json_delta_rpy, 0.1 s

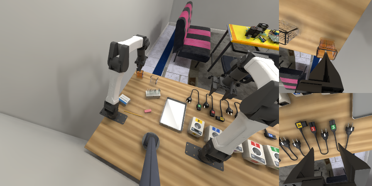R 399 -296 127, -2 4 -100, 1 100 4, 75. L 469 271 85, 14 1 -99, -10 99 0, 0. Camera -94 29 634, 52 23 -82, 40 -92 0

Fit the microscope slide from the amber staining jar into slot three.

{"left": {"position": {"x": -0.3, "y": 0.0, "z": 5.6}}}
